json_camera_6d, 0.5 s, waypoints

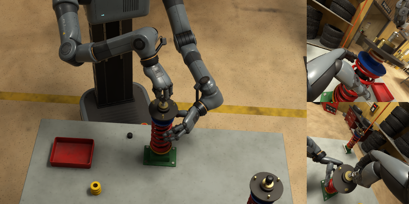R 31 -27 1747, -3 64 77, 58 64 -51, 12, tips 17 33 123, 25 62 125, 6 60 125, -13 40 61. L 51 91 1878, -94 22 25, 0 -74 67, 96, tips 17 13 122, 29 -106 123, 6 -107 125, -13 -41 67. Base. Camera 1725, 3 -64 -77
{"right": {"position": [0.031, -0.027, 1.747], "rotation": [0.816, -0.425, 0.392, 0.577, 0.639, -0.508], "gripper": 0.012, "thumb": [0.017, 0.033, 0.123], "index": [0.025, 0.062, 0.125], "middle": [0.006, 0.060, 0.125], "ring": [-0.013, 0.040, 0.061]}, "left": {"position": [0.051, 0.091, 1.878], "rotation": [-0.329, -0.633, -0.701, 0.004, -0.743, 0.669], "gripper": 0.096, "thumb": [0.017, 0.013, 0.122], "index": [0.029, -0.106, 0.123], "middle": [0.006, -0.107, 0.125], "ring": [-0.013, -0.041, 0.067]}, "base": [0.000, 0.000, 0.000]}

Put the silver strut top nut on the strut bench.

{"right": {"position": [-0.055, 0.001, 1.791], "rotation": [0.853, -0.383, 0.355, 0.521, 0.668, -0.531], "gripper": 0.000, "thumb": [0.019, 0.053, 0.116], "index": [0.024, 0.050, 0.121], "middle": [0.006, 0.050, 0.120], "ring": [-0.013, 0.041, 0.058]}, "left": {"position": [0.063, 0.097, 1.883], "rotation": [-0.023, -0.709, -0.705, -0.007, -0.705, 0.709], "gripper": 0.096, "thumb": [0.017, 0.013, 0.122], "index": [0.029, -0.106, 0.123], "middle": [0.006, -0.107, 0.125], "ring": [-0.013, -0.041, 0.067]}, "base": [0.000, 0.000, 0.000]}
